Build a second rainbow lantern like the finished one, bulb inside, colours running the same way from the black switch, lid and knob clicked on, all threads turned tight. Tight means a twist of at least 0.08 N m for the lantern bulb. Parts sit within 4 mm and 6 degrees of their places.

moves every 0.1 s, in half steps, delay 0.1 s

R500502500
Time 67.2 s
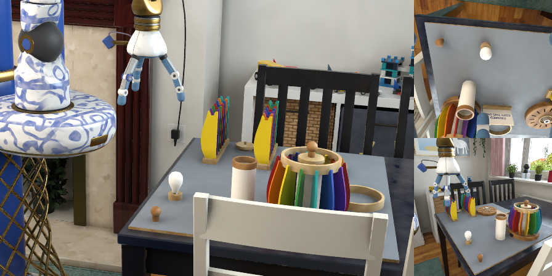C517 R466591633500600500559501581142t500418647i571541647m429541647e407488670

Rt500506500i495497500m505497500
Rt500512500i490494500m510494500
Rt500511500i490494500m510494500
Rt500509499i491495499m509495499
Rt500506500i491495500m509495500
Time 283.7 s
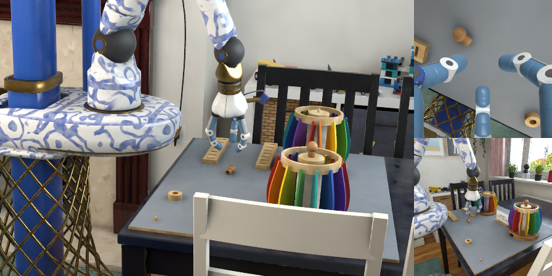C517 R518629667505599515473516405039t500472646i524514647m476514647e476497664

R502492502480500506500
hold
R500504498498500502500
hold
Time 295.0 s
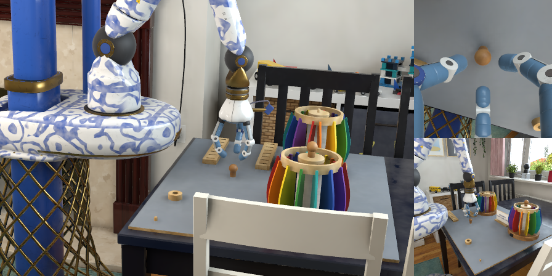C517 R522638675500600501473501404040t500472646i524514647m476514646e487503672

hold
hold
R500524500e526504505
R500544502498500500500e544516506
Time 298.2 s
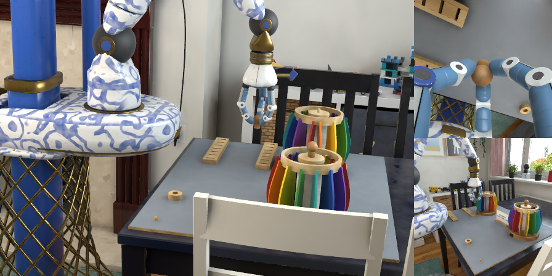C517 R538614681500600499473499404018t500482646i514508646m485509646e479496677

R592428528
R602448532e551530500
R610464534
R610476532
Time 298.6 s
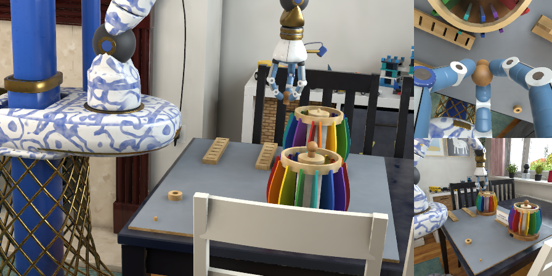C517 R558600687500600500473500404018t500482646i514508646m485509646e485499678

R604482532
R579498524
R548512513
R523514507
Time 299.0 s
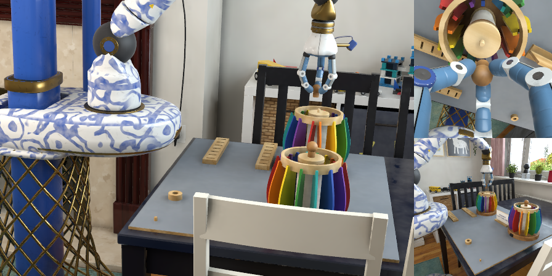C517 R577597693499600500473499404018t500482646i514508646m485509646e499510680

Rt500511495i486491492m514491493
Rt500509496i488493494m511493494
hold
R500504500
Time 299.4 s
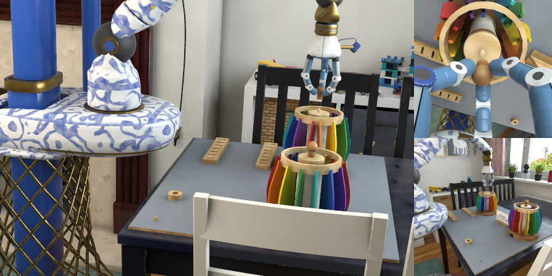C517 R578598693500600500473500404018t500482646i514508646m485509646e502513680

R502512500
R502522502
R502526502
R502524500
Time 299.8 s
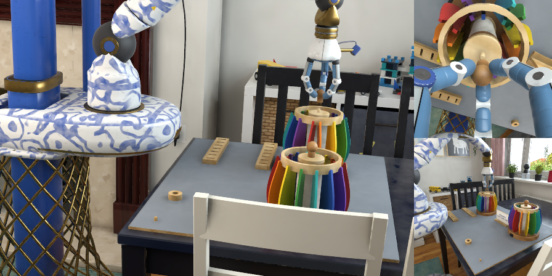C517 R579601693500600500473500404018t500482646i514508646m485509646e502513680

R500518500
R498514500
R498512500
R500510500
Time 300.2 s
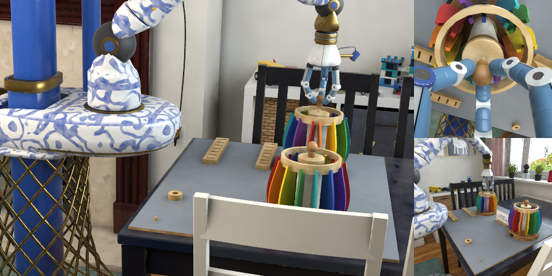C517 R579604693500600500473500404018t500482646i514508646m485509646e503514680

R502510500
R500510500
hold
hold
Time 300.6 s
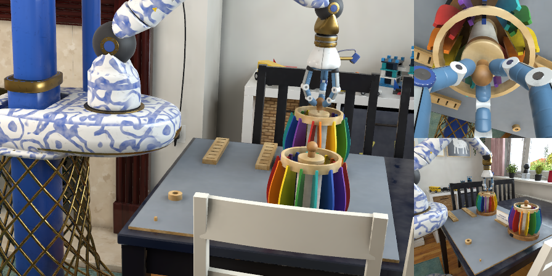C517 R579606694500600500473500404018t500482646i514508646m485509646e504515681

hold
R502504498505500505500t500515493i481489488m519489489
R503506496509500508500t500522488i473484481m526484482
R503510496m527484482
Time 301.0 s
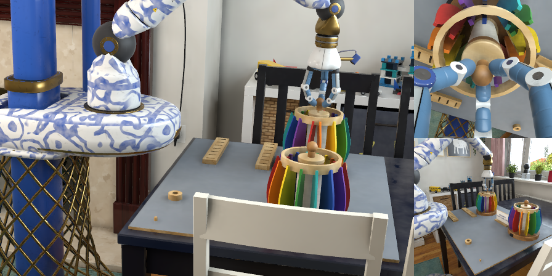C517 R579606693498600502473501404018t500482646i514508646m485509646e504516680

R500508500502500502500i473484481
R500510502
R500512500
R500514498
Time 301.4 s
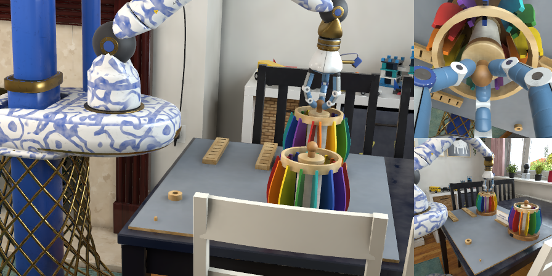C517 R579607693496600503473502404017t500483646i513507646m485509646e506518679

R500518500t500525486i471483477m530483478
R500522500t500527483i468481473m533481474
R500524500t500530481i466480470m535479470
Rt500526483i473485478m531480473
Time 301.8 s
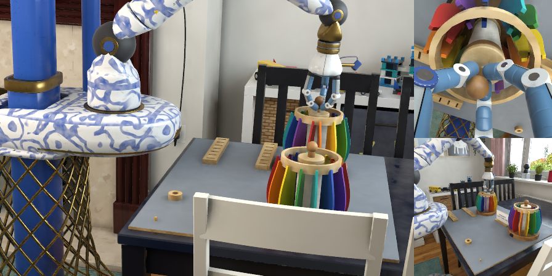C517 R579609693496600503473502404007t500486644i508502641m489508644e507518679

Ri473491481m530478472
Ri475491479m521479478
Rt500520487m517482481
Rt500493505i506510507m487499508
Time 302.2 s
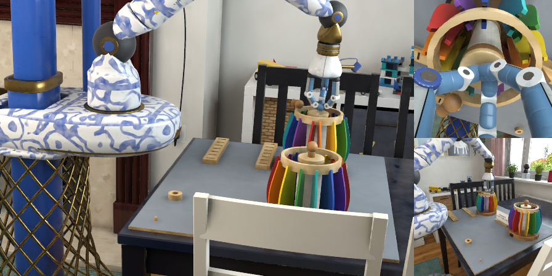C517 R579610693496600503473502404000t500492642i505496639m503507639e507519679

Rt500496504i503509507m489498508
Rt500499503m491497507
Rt500503501i499504503m499496502
R500506500t500499500i497500501m501496501
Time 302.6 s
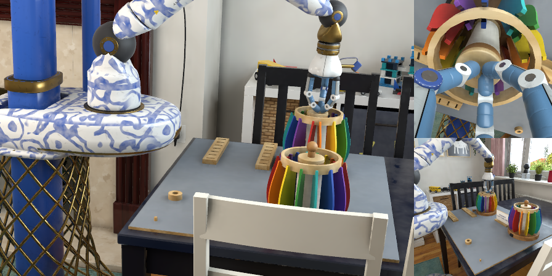C517 R579610693497600503473502404004t500488647i508503646m495507646e507518679

Ri496499501m502495501
Rm502495500
Rt500513494i486494491m513490490
Rt500518492i481492486m517488485
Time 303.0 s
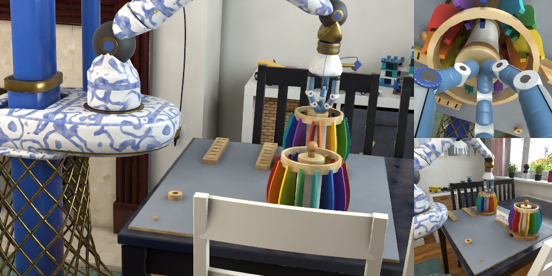C517 R579609693497600503473502404002t500486646i508501647m495505648e507518679

Rt500509495i490498491m508493491
Rt500494500i505506499m493501498
Rt500485501i513511501m484507501
Rt500486502i513511502m484507502
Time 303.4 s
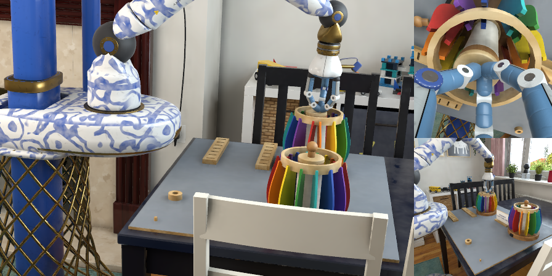C517 R579610693496600503473502404008t500485645i510504644m491506644e507519679

Rt500489502i513509503m486506502
Rt500496501i509506502m494503501
Ri508505503m497502501
R500500498i507505502m498501501
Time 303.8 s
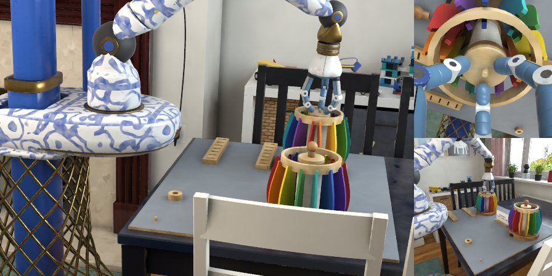C517 R579610693496600503473502404031t500475647i520512645m480512646e507518679

R500486500t500501500i506504502
R500474500t500501500i505503502
R498480500i499499500m500500501
Ri496497500m501500500
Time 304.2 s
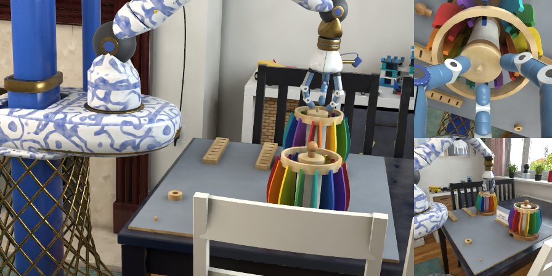C517 R579606693497600503473502404036t500476647i525515648m478512647e506517679

R500502500i496497499
hold
hold
hold
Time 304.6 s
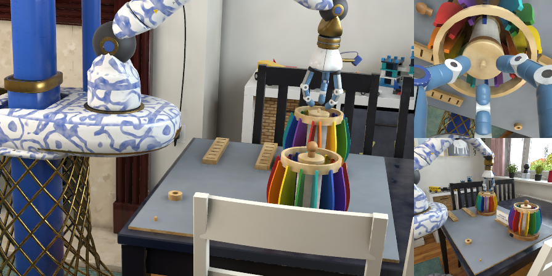C517 R579606693496600503473502404033t500476647i522512647m479512647e506517679

hold
Rt500503500i498499500m502498500
Rt500505500i495497500m505497500
Rt500505500
Rt500505500i495497500m505497500
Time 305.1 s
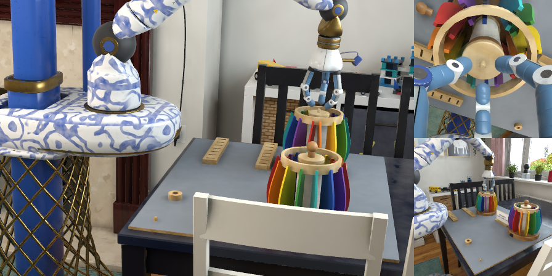C517 R579606693496600503473502404028t500479647i520511647m481511647e506517679

Rt500505500i495497500m505497500
Rt500505500i495497500m505497500
Rt500505500i495497500m505497500
Rt500505500i495497500m505497500
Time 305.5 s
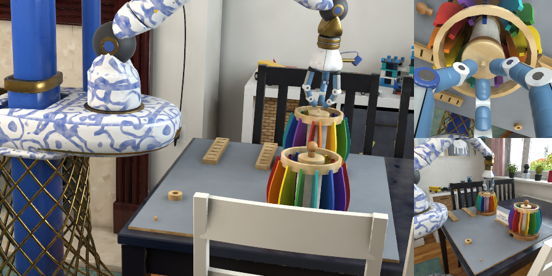C517 R579606693496600503473502404015t500485647i514508647m487508647e506517679

Rt500505500i495497500m505497500
Rt500505500i495497500m506497500
Rt500506499i495497499m506497499
Rt500502499i497498498m503498498
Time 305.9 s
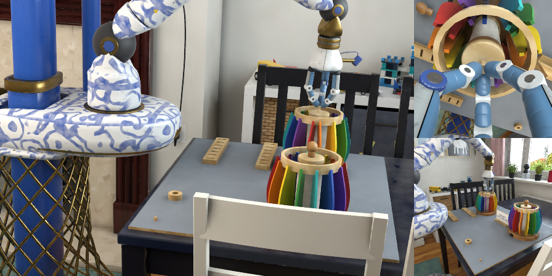C517 R579606693496600503473502404002t500491647i508505647m492504647e506517679

Rt500505498i494496497m506496496
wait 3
R500504500
R500508500
R500512500
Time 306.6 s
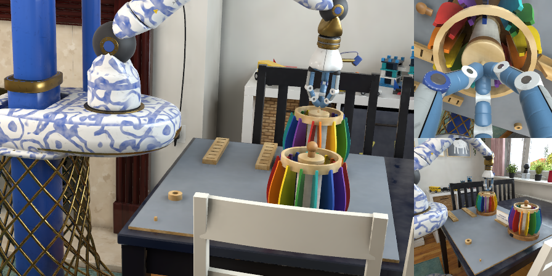C517 R579606693496600503473502404000t500493647i507504647m494504647e506517679

R500514500
R500514500
R500514500
R500512500t500506496i492495495m509495495
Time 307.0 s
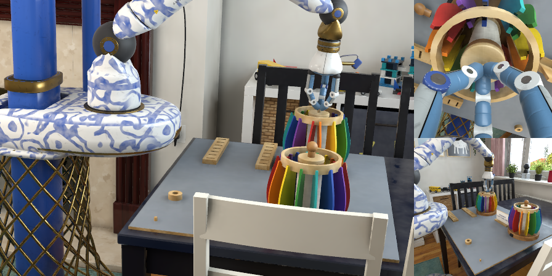C517 R579608693496600503473502404000t500493647i507504647m494504647e506518679

R500512500
Rt500506497
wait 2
R501488506t500503498i496498498m504498498
R502468519t500500499i499500500m501500500
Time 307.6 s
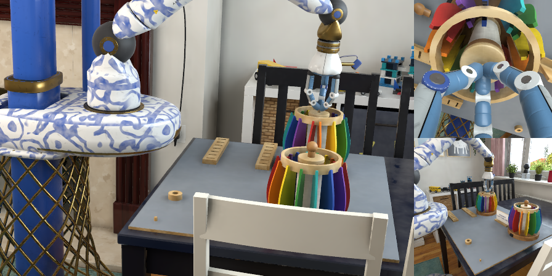C517 R579608693497600503473502404000t500493647i507503647m494503646e506518679

R503470547496500499500t500497500i503502500m497502500e498494522
R502486572492500500500t500491500i507505500m492504500
R504502586490500500500t500487500i512507499m488507500
R503508588492500500500t500485500i513508500m486508500
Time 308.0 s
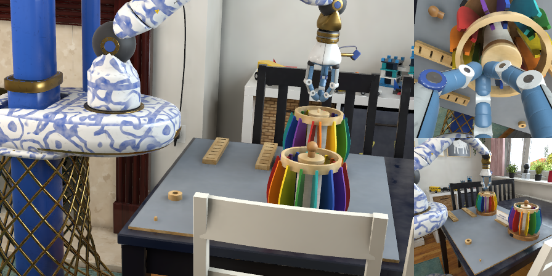C517 R580603702496600500473500404005t500489647i509505647m491505647e506518684

R503512590492500500500m490506500
R503516588492498500500
R504522584492498498500
R503530580492500498500
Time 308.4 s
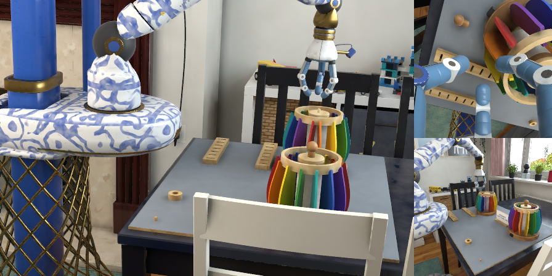C517 R581605721496600494474493404034t500474647i521513647m478513647e510523697

R501548567492500498500
R503566549
R501572525498500500500
R499572504
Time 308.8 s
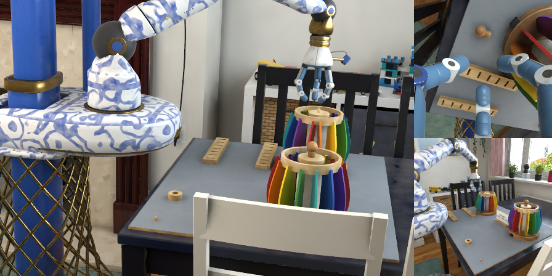C517 R581616736497599488474488404036t500474647i522513647m477513647e513535708

R499564496e511518494
R497560493e510516490
R498556491
R497554493
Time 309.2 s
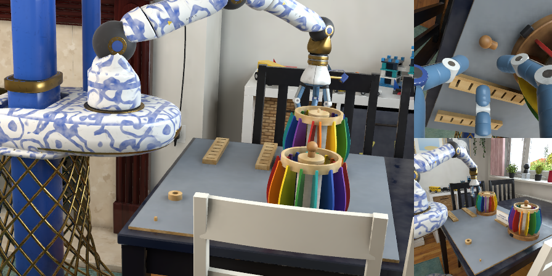C517 R581628735496599488474488404036t500474647i522513647m477513647e515538708

R499552494
R499548494
R499530496
hold
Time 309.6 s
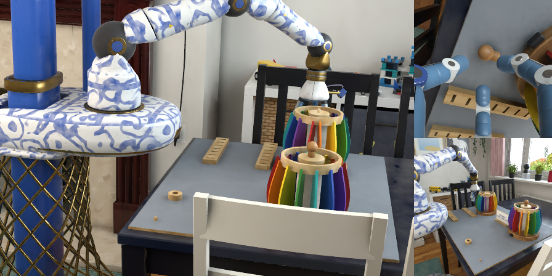C517 R581639734496599488474488404036t500474647i522513647m477513647e517543708

hold
hold
R501518496
R502534492
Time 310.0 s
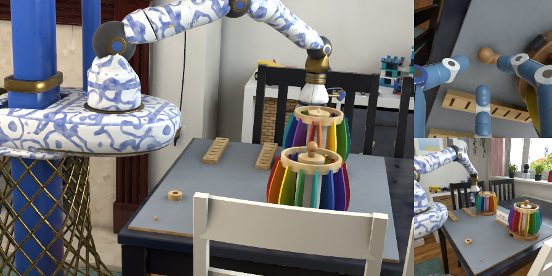C517 R581640733497599488474488404036t500474647i522513647m477513647e517543708

R502540492
R499536494
R499532496
R499530496
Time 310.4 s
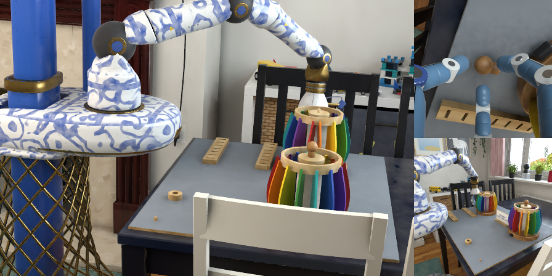C517 R581647732496599488474488404036t500474647i522513647m477513647e519547708

R500520498
hold
R500502500
hold
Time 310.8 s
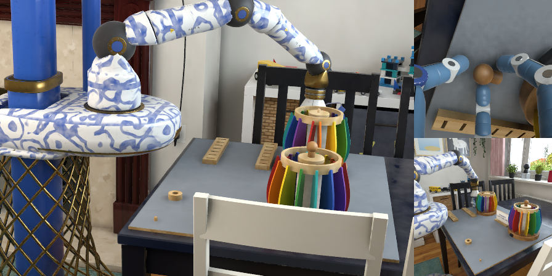C517 R581651732496599488474488404036t500474647i522513647m477513647e519549708

Rt500503500i497498500m502499500
Rt500505500i495497500m504498500
Rt500505500
Rt500505500i495497500m504497500
Rt500505500i495497500m504497500
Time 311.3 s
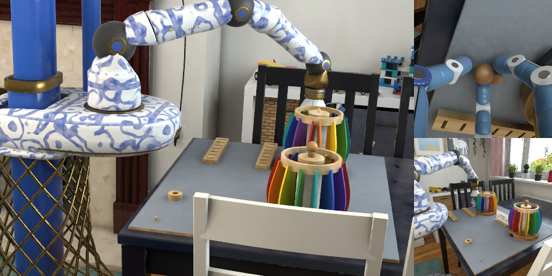C517 R581651732497599488474488404028t500478647i518511647m480512647e519549708

Rt500505500i495497500m504497500
Rt500503500i497498500m502499500
Rt500503498i495497497m505498497
Rt500506496i491494494m509495495
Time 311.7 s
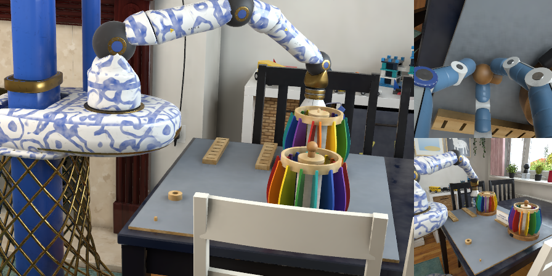C517 R581651732497599488474488404021t500482647i515509648m483510647e519549708

Rt500509496i488493493m512493494
R500498500m511494495
R500482502t500508497
R501464504
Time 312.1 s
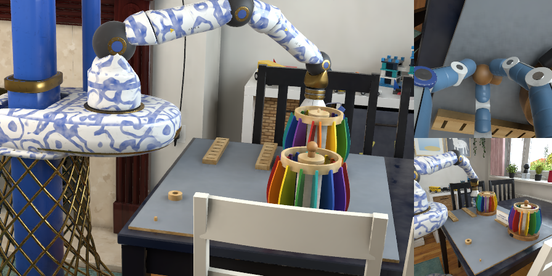C517 R581651732497599488474488404019t500483646i514508647m484509646e519549708

R501456504
R501458504
R499476504
R500492502
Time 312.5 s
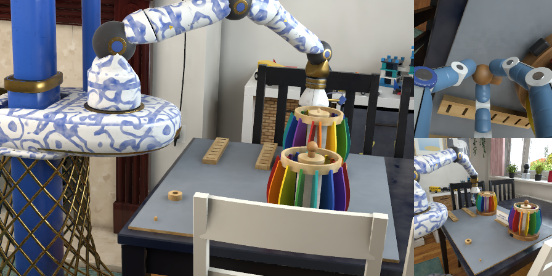C517 R581642732497599488474488404019t500483646i514508647m484509646e518544708

hold
hold
R470500506504500499500
R439500511509500496500
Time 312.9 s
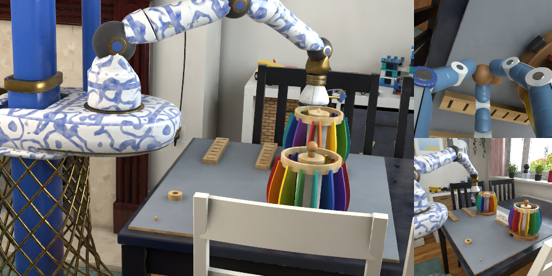C517 R580641733497599489474488404019t500483646i514508647m484509646e518543708

R417496508511502496500e466416475
R410496503513502496500
R410498491515500497500
R410500478515500497500
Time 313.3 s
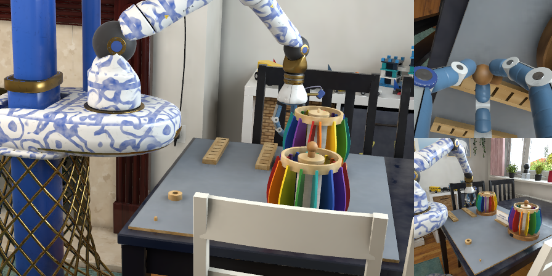C517 R563640734500600497473498404019t500483646i514508646m484509646e511528704

R417500464515500499500
R422500450515500499500
R428500441515500499500
R433502436517500497500
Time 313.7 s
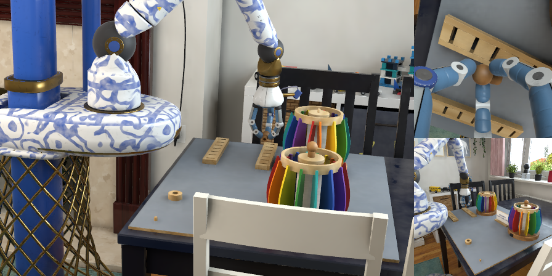C517 R546640726503600508473509404019t500483646i514508646m484509646e503515695

R440504433519500498500
R448504431523500496500
R457504428527500495500
R463504428532500494500
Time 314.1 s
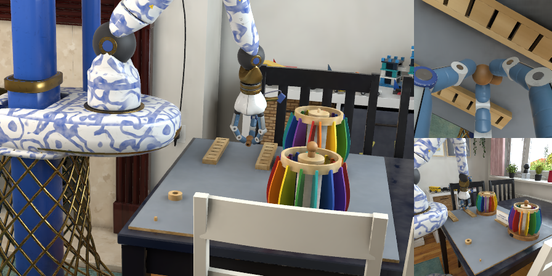C517 R534640713507597523474524406019t500483646i514508646m484509646e498509678

R469502429534500492500
R475502428536500491500e432560303
R479502429538500491500e412584306
R482502427541500490500e388600319
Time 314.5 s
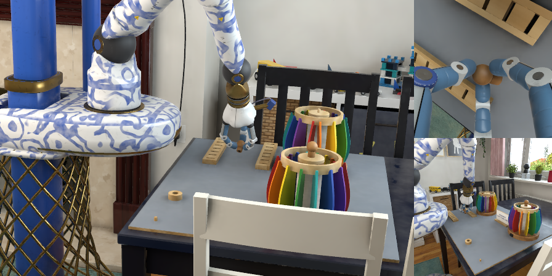C517 R527640699512588545476547415019t500483646i514508646m484509646e490516643

R483504429541500490500e375612347
R483506429541500490500e368624374
R486510436541500490500e372632404
R488514447541500490500
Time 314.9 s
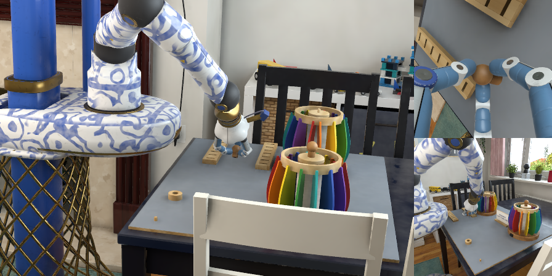C517 R523640685518571568480570432019t500483646i514508646m484509646e465538611

R492522458541500490500
R496526467541500490500t500508496i489495495m510493495
R499528475538500491500
R498528479532500492500
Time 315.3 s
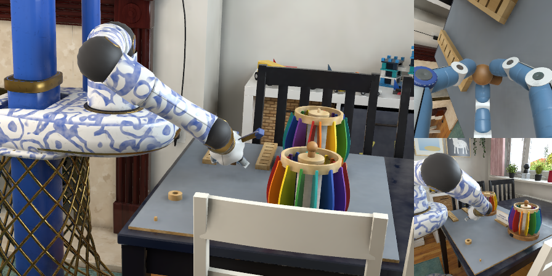C517 R521643678522546586486589456019t500483646i514509647m483509646e445566600

R498530487519500496500
R501528494511500498500
R502518498
hold
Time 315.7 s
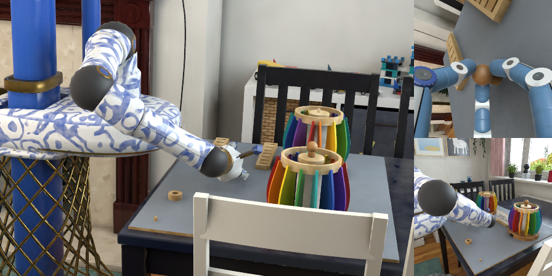C517 R521648676523534591489594468019t500483646i514509646m483509646e441582601

hold
hold
R500506500
R500510500
R500510500
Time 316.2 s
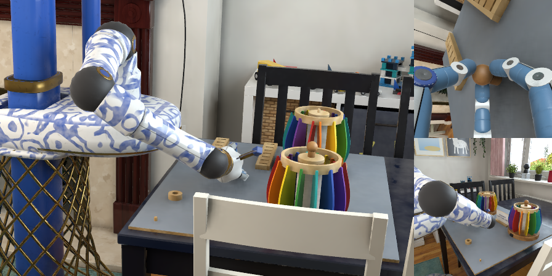C517 R521648676523534591489594468019t500483646i514509646m483509646e441583601

R500510500i490494495m511495495
R500508500
Re494504501
hold
